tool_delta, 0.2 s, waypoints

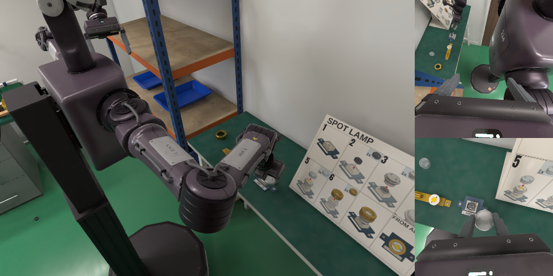R 140 720 645, 26 91 33, 79 -1 -61, 41. L -378 339 933, 27 80 -54, -81 -12 -58, 110. Base. Camera 1621, -7 63 77, 99 11 0

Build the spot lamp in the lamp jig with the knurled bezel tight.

R504477504508500485490 L500500500500500500500 B500500500
